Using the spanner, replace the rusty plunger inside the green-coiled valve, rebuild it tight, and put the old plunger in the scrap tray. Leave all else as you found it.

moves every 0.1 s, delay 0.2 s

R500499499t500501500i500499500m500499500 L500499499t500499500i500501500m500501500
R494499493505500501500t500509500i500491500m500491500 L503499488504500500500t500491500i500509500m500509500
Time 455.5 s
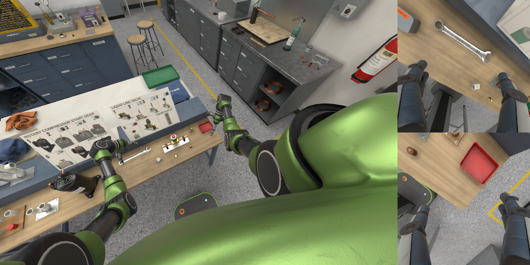C560 R531712387493599507533496594126t500425646i512574647m488574647e544634315 L378712333498600507552495585126t500575645i512426647m488426647e422645246 E477559

R485498484511499501500t500512500i500488500m500488500 L508498471510499499500t500488500i500512500m500512500
R473497470516497504500t500511500i500489500m500489500 L514497451516499499500t500489500i500511500m500511500
R464495460516494507500t500510499i500490499m500490499 L518495438521498499500t500489500i500511500m500511500
R458494454514493510500t500511500i500489500m500489500 L521495431524498499500t500489500i500511500m500511500
R455494453512492513500t500502500i500501500m500501500 L522495430524498499500t500499500i500501500m500501500
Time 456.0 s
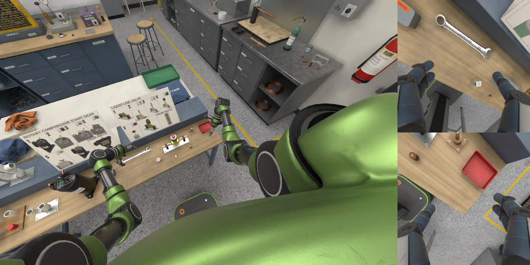C560 R525712381490598519531485594107t500437646i512561647m488561647e543641304 L381711323499598519551485584107t500563646i512438647m488438647e428649235 E477559

R453495454509493516500t500512501i500491501m500491501 L522496431524498500500t500488501i500508501m500508501
R453496455506493518500t500503500i500496500m500496500 L521496432524498501500t500497500i500503500m500503500
R453497455503492519500i500497499m500497499 L522497432524498502500
R454496455500492520500t500502500i500499500m500499500 L522496432523498504500t500500499
R455496455499492521500t500518499i500488500m500488500 L521496437520498509500t500484499i500512500m500512500
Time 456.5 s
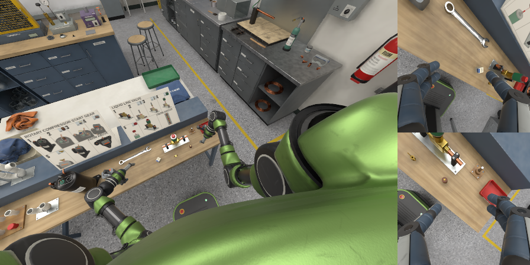C560 R505709364468590531525477594085t500449646i512551647m488551647e542650280 L389709296499586551549456575086t500551646i512448647m488448647e452652213 E477559

R456496455497492522500t500499500i500499500m500499500 L519496445515499514500t500500499i500500499m500500499
R457496456496492522500t500507500i500492500m500492500 L516497457509499519500t500490500i500509500m500509500
R457496458495491522500t500491499i500505499m500505499 L513498467502500522500t500508500i500495500m500495500
R459497460494491522500 L511498473498500523500
R461497462493492521500 L510498475495499524500
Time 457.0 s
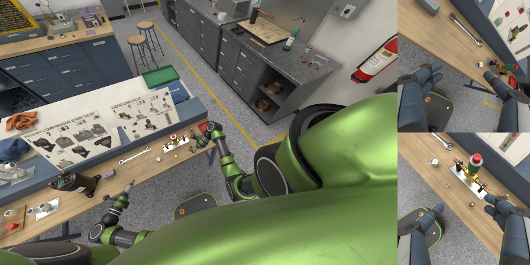C560 R485708345440577523520486597074t500455646i512545647m488545647e544652268 L396707273484570569557449565073t500545646i512454647m488454647e474647215 E477559

R466497467494493518500t500497500i500503500m500503500 L510498475494499524500
R473498474495494515500 L510498474493499524500
R483498482497496510500 L510499474493499523500
R491499490 L510499474493499523500
R497499496499499502500 L509499477493499520500
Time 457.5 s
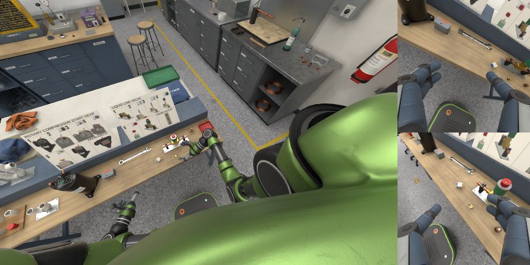C560 R470706331421560510512498599085t500449645i512550647m488550647e544652264 L400707262460565564569476568085t500552646i512450647m488450647e487641223 E477559

R499500498 L507499482494500517500
L505499488496500511500
hold
L501500496
hold
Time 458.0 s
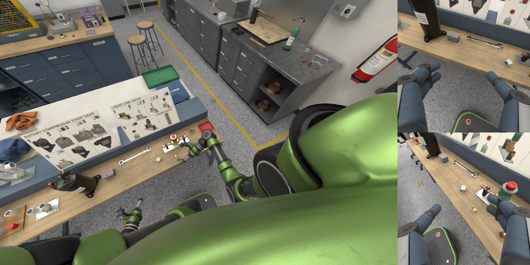C560 R468706330419558509510500599085t500449645i512551647m488551647e544652264 L402706254444558559572499569085t500552646i512450647m488450647e492636239 E477559

hold
hold
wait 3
R500499498 L500499498
hold
hold
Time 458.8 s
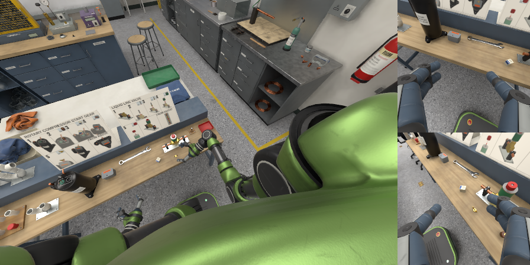C560 R468706330419558509510500599085t500449645i512551647m488551647e544652264 L402706254443558559572500569085t500552646i512450647m488450647e492636241 E477559

hold
B501500499
B507500493
B517500483
B529500472
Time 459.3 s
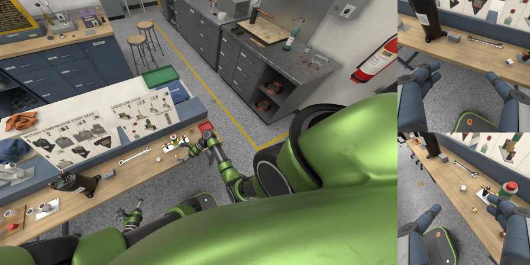C560 R468706330419558509510500599085t500449645i512551647m488551647e544652264 L402706254443558559572500569085t500552646i512450647m488450647e491636241 E477559

B539500462
B546500454
B551500449
B554500447
B554499447
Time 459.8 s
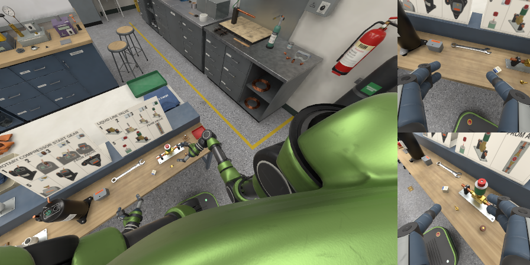C560 R468706330419558509510500599085t500449645i512551647m488551647e545652263 L402706254443558559572500569085t500552646i512450647m488450647e493636238 E477559

B551499450
B545499455
B537500463
B527500473
B517501483
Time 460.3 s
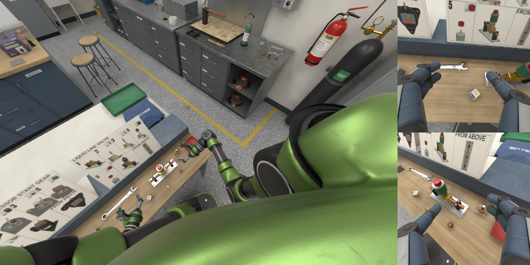C560 R469706329419558508510500599085t500449645i512551647m488551647e545652261 L403706253444558559572500569085t500552646i512450647m488450647e492636238 E477559

hold
hold
hold
hold
hold
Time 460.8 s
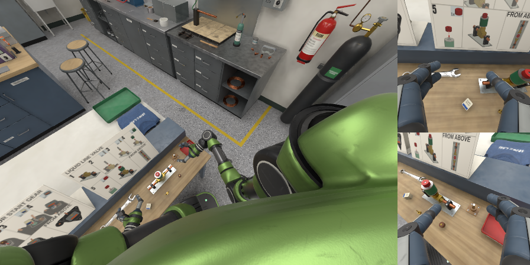C560 R469706329419558509510500599085t500449645i512551647m488551647e545652263 L403706253443558559572500569085t500552646i512450647m488450647e491636242 E477559

hold
hold
hold
hold
hold
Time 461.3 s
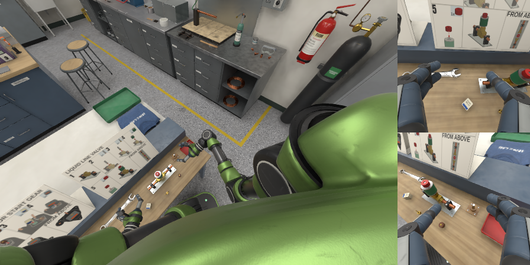C560 R468706329419558508510500599085t500449645i512551647m488551647e544652263 L402706254443558559572500569085t500552646i512450647m488450647e491636240 E477559

E511501
E536503
E569505
E601507
E623508
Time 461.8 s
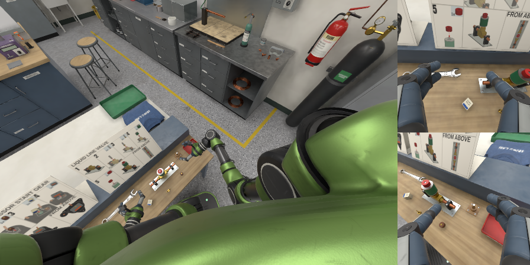C561 R477706332420558515519500598085t500449645i512551647m488551647e547652260 L405706262448558563578500563085t500552646i512450647m488450647e492636242 E482560

E630509
E622508
E599507
E565505
hold
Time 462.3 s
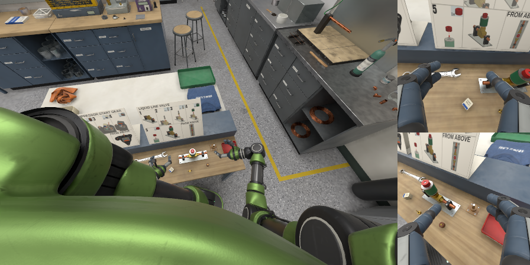C563 R543705326445558560574500568085t500449645i512551647m488551647e556651226 L443705313497558582600500504085t500552646i512450647m488450647e502635244 E519562

hold
hold
hold
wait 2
R493500501497505501500t500502500i500498500m500498500
R487500502493510501500t500510500i500490500m500490500
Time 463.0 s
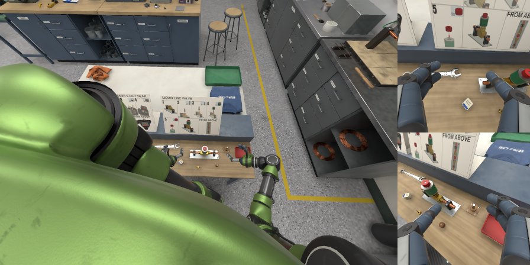C564 R558705317456558569584500554085t500449645i512551647m488551647e555651217 L458705321510558581599500488085t500552646i512450647m488450647e504635244 E529563

R481501503489514502500t500512500i500488500m500488500
R478500503488517502500t500512500i500488500m500488500
R476501503487518503500t500512500i500488500m500488500
R476501504487519503500t500512500i500488500m500488500
R476501504487519503500t500501500i500499500m500499500
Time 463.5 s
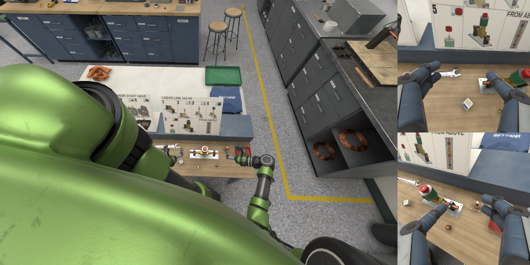C564 R552705319466565567592508539061t500461646i512539647m488539647e552651213 L458705321510558581599500488085t500552646i512450647m488450647e504635244 E529563

R477501504487519503500t500510498i500492499m500492499
R476501504487519503500t500504500i500497500m500497500
R476501504487519503500i500495500m500495500
R476501504487519503500t500507499i500494499m500494499
R476501504487519503500t500519493i500485496m500485496
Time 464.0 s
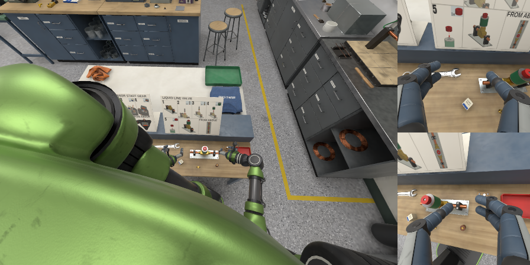C564 R543707321481577561598516510039t500472645i512529646m488529646e551651206 L458705321510558581599500488085t500552646i512450647m488450647e504635244 E529563

R476501504487519503500t500499500i500499500m500499500
R476501505487518503500
R476501505487518503500
R477501505487519503500
R477501505487519503500
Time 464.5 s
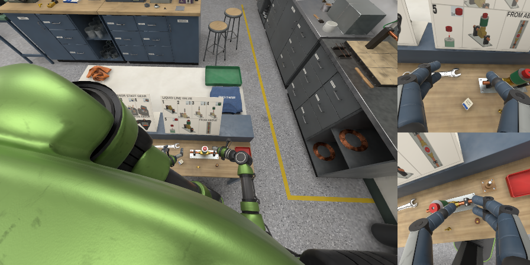C564 R534708323493587548596519480032t500475645i512524646m488524646e553651206 L458705321510558581599500488085t500552646i512450647m488450647e504635244 E529563

R476501505486519503500
R476501505486519503500
R476501505486519503500
R477501505487519503500
R477501505487519503500
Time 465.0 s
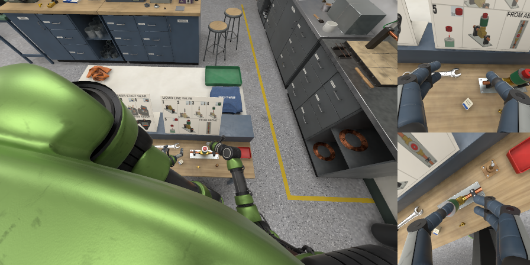C564 R524709324500595530586516451036t500473645i512526646m488526646e553651213 L458705321510558581599500488085t500552646i512450647m488450647e504635244 E529563

R477502505487519503500
R477501505487519503500
R479501504488517503500
R482501504489515502500
R486501503492512502500
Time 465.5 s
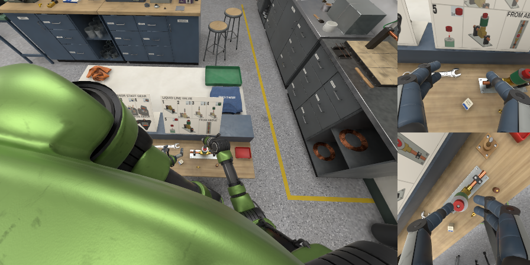C564 R515710327502599511568507427036t500473645i512526646m488526646e551650224 L458705321510558581599500488085t500552646i512450647m488450647e504635244 E529563

R490500501494508501500
R494500499496505501500
R496499500
hold
R499500499500501500500
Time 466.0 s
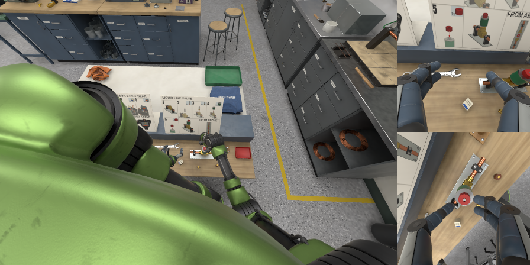C564 R510710327500600501558500418036t500473645i512526646m488526646e548649231 L458705321510558581599500488085t500552646i512450647m488450647e504635243 E529563

hold
hold
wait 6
R501505499
R501510498
R501515499
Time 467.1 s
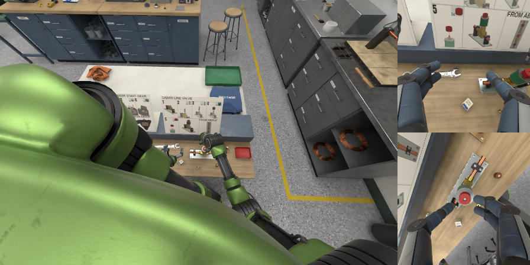C564 R510710327500600500557500418036t500473645i512526646m488526646e548649231 L458705321510558581599500488085t500552646i512450647m488450647e504635244 E529563

R500517499
R500515499
R500512499
hold
hold
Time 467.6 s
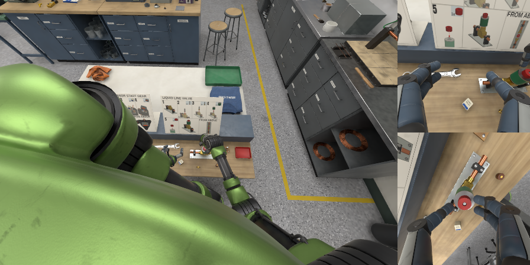C564 R510716327500600500557500418036t500473645i512526646m488526646e547649232 L458705321510558581599500488085t500552646i512450647m488450647e504635244 E529563

hold
Rt500504500i500497500m500497500
Rt500511500i500490500m500490500
Rt500508498i500494499m500494499
Rt500501500i500498500m500498500
Rt500499500i500496500m500496500
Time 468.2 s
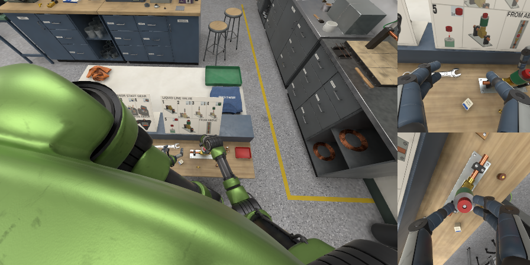C564 R510718327500600500557500418030t500476645i512523646m488523646e547649232 L458705321510558581599500488085t500552646i512450647m488450647e504635244 E529563

Rt500512497i500491498m500491498
Rt500526489i500481493m500480493
Rt500534480i500475487m500473487
Rt500530482i500477489m500475488
Rt500529485i500478491m500475489
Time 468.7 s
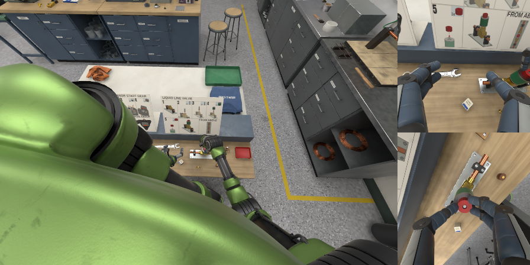C564 R510718327500600500557500418017t500483644i512516645m488518646e547649232 L458705321510558581599500488085t500552646i512450647m488450647e504635244 E529563

Rt500527486i500479491
Rm500476489
R500499498500500501500m500476490
hold
Rt500526487i500480491m500477490
hold
R499499498500489500500
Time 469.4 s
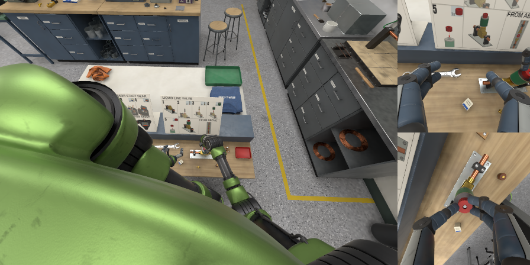C564 R510718327500600500556500417016t500483644i512516645m488518646e547649232 L458705321510558581599500488085t500552646i512450647m488450647e504635243 E529563

R499499498500469500500
R499499497500451500500t500525488i500481492
R499499497500438500500
R499499497500431501500
R500499497500428501500
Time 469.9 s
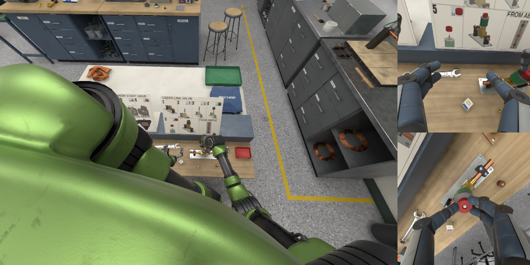C564 R510718327501600499576499435016t500483644i512515645m488518646e547648234 L458705321510558581599500488085t500552646i512450647m488450647e504635243 E529563

R500499497500427502500
R500499497499427502500m500478491
R501499497499427501500
R501499497499427501500
R501499497498435501500t500517493i500488496m500486495
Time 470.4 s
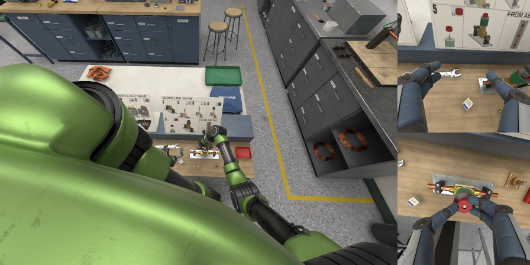C564 R510718327501600501595499530016t500483644i512515645m488517646e545644249 L458705321510558581599500488085t500552646i512450647m488450647e504635244 E529563

R501499497498456500500t500504499i500497499m500496499
R501499498498485500500t500499500i500501500m500501500
R500499498499520500500t500498500i500502500m500502500
R500500499500547500500t500497500i500503500m500503500
R500499499500563500500
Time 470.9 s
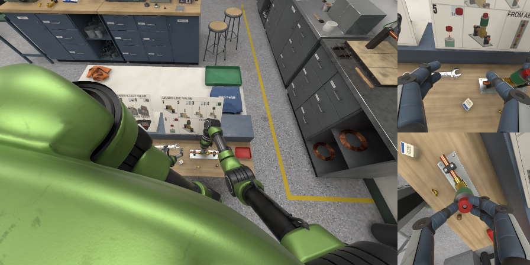C564 R510718326500600500548500588019t500482644i512517646m488519646e541636262 L458705321510558581599500488085t500552646i512450647m488450647e504635243 E529563

R500499499500570500500
R499499499500572501500
R499499500501572501500
R499499500501571501500
R499498500501570501500t500503501i500497501m500495500
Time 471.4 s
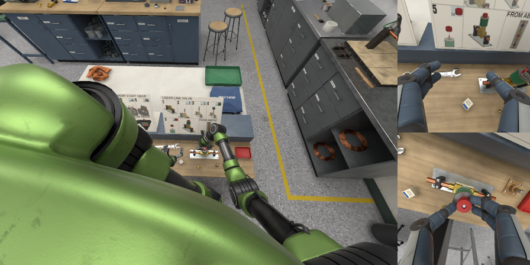C564 R510718327501600499597499525025t500478645i512520646m488522646e545644249 L458705321510558581599500488085t500552646i512450647m488450647e504635244 E529563

R500498500502568501500
R499498500502563500500t500498500
R499499500502545501500t500505498i500497499m500497499
R498499500502525501500t500512495i500492496m500493497
R499499500t500519492i500487494m500488495
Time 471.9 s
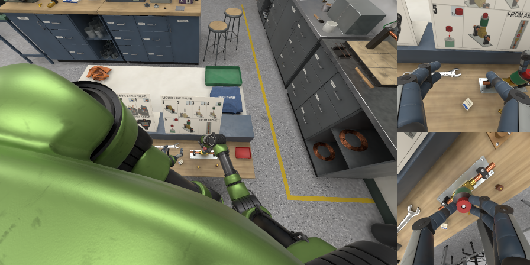C564 R511718327501600498573498432022t500479646i512518647m488518646e547649234 L458705321510558581599500488085t500552646i512450647m488450647e504635244 E529563

Rm500488495
Rt500514494
Rt500512495i500489496m500490496
R499498499500491499500t500513495
R499498498500472499500
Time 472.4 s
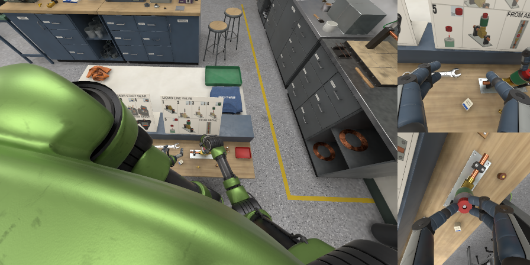C564 R510718327499600500557500418017t500482644i512516646m488516645e547649232 L458705321510558581599500488085t500552646i512450647m488450647e504635243 E529563

R499498498500453500500
R499498498500439501500
R499498498500432501500t500516494i500487495m500488496
R499498498500429501500t500515494i500488495m500489496
R499498498500428502500t500517493i500486494m500487495
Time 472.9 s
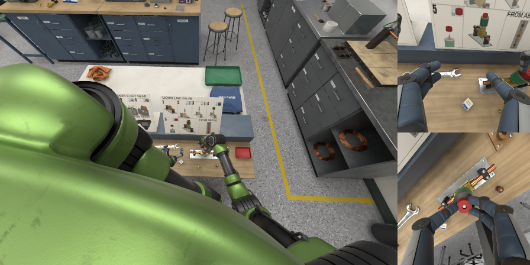C564 R510718327501600499586499449017t500482644i512516646m488516645e547648236 L458705321510558581599500488085t500552646i512450647m488450647e504635243 E529563

R500498498500428502500t500519491i500484493m500486494
R500498498499428501500t500520491i500483493m500485494
R500498497499428501500t500521491i500482493m500484494
R500498497499433500500t500515494i500487496m500488496
R500498498499455500500t500504499i500496499m500496499
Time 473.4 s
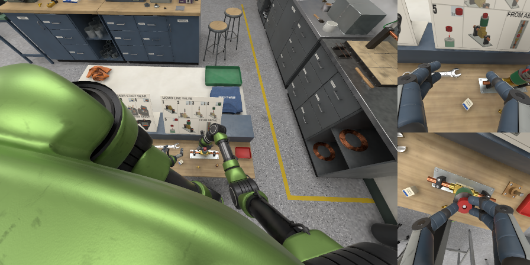C564 R510718327500600501588499548016t500482643i512516645m488516645e544642253 L458705321510558581599500488085t500552646i512450647m488450647e504635243 E529563

R500498498499482500500t500499500i500501500m500501500
R500499498499518500500t500498500i500502500m500502500
R500499499500545500500t500497500i500502500m500502500
R500499499500563500500
R500499499500569500500i500501499
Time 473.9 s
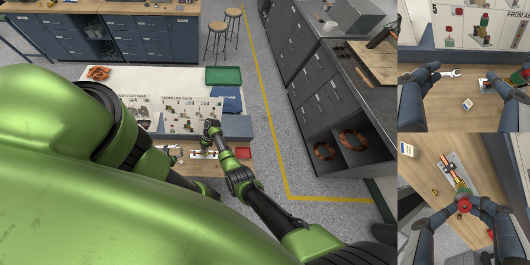C564 R510718326500600500552500585021t500480644i512518646m488518646e541637261 L458705321510558581599500488085t500552646i512450647m488450647e504635243 E529563

R499499499500571501500
R499499500500572501500t500501500i500501500m500501500
R499499500501572501500t500500501i500502500m500502500
R499499500501571501500t500498502i500498502m500497501
R500499500502568501500t500497501i500497501m500497501
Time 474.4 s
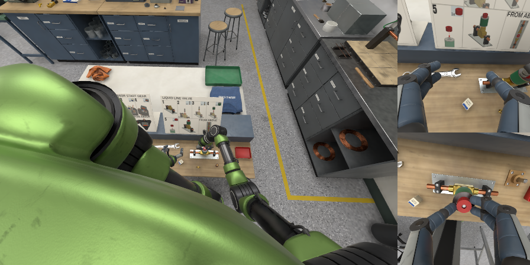C564 R510718327501600499600499507024t500478644i512520645m488519646e546645246 L458705321510558581599500488085t500552646i512450647m488450647e504635244 E529563

R500499500502564500500
R499498501503547500500t500512496i500493497m500493497
R498498501503527500500t500502500i500499500m500499500
Rm500499500
R499498500501503500500t500510496i500490497m500488496
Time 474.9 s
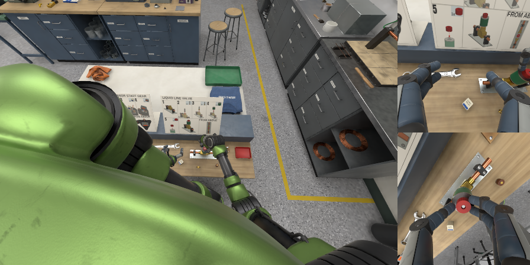C564 R510718327500600498564499423022t500478645i512517646m488517647e547649233 L458705321510558581599500488085t500552646i512450647m488450647e504635244 E529563

Rt500523489i500481492m500479491
Rt500524488i500479491m500477490
R499499499500492500500t500520491i500482493m500480492
R499499499500474500500t500519492i500483493
R499499498500455500500
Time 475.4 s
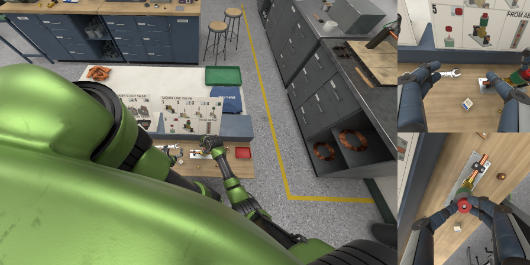C564 R510718327500600500557500418017t500482643i512515646m488517646e547649232 L458705321510558581599500488085t500552646i512450647m488450647e504635243 E529563

R499499498500441500500t500518493i500484494m500481493
R499499498500433501500
R499499498500429502500i500485494m500482493
R499499498500428502500
R499499497500428502500t500517493i500486494m500483493
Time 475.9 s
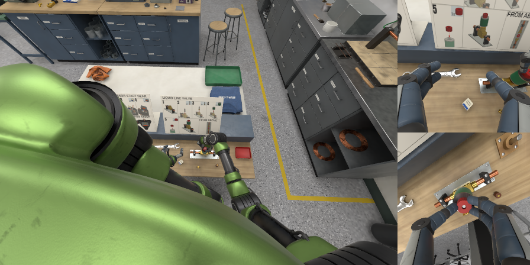C564 R510718327502600499594498465017t500481644i512515646m488516646e547647239 L458705321510558581599500488085t500552646i512450647m488450647e504635243 E529563

R499499497500428501500t500516494i500487495m500484494
R500499497499428501500
R500499497499432500500t500512496i500490497m500488496
R500498497498452500500t500504499i500497499m500496499
R500499497499479500500t500499500i500501500m500501500
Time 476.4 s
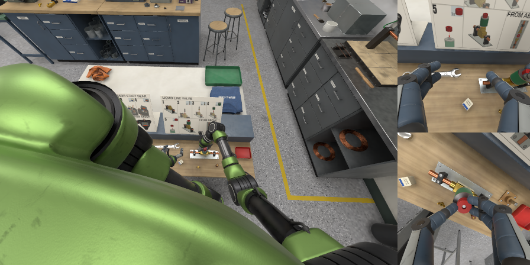C564 R510718327500600501577499563017t500481644i512515646m488516647e543640256 L458705321510558581599500488085t500552646i512450647m488450647e504635243 E529563

R500499498499514500500t500498500i500502500m500502500
R500500499500543500500t500496500i500502500m500502500
R500500499500562500500
R499499499500570500500t500499500i500502499m500501499
R499498499500573501500t500502499
